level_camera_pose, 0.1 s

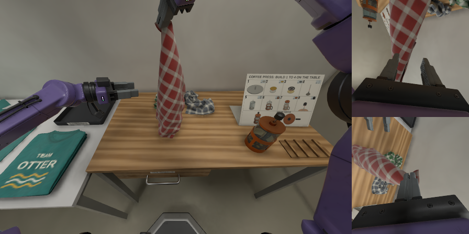R -36 42 427, -37 71 60, -48 -70 53, 2. L -170 251 406, 86 20 47, -48 0 88, 52. Base. Head 0 45. Camera 1404, 0 71 71, 100 0 0
R491510357463571560452430553002 L458563352586520547452500588052 B500500500 E500500

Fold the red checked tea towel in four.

R494510354463571560448431549001 L459563352589520541458501591052 E501500
